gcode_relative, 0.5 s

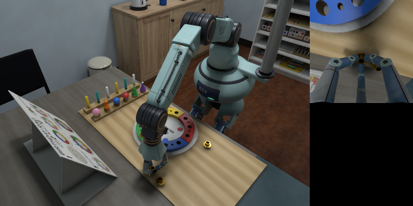R 601 157 40, 0 0 -100, 22 97 0, 16, tips 0 -16 147, 14 8 147, -14 8 147. Base. Camera 934 518 744, -54 -56 -63, -72 69 0

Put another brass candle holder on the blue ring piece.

G91 G1 X-18.7 Y-6.7 Z21.0 A0.0 B0.0 C0.0 S0.1
M100 (thumb) 0.0 3.4 -2.0
M100 (index) -5.3 -2.9 -2.7
M100 (middle) 4.4 -2.8 -2.5
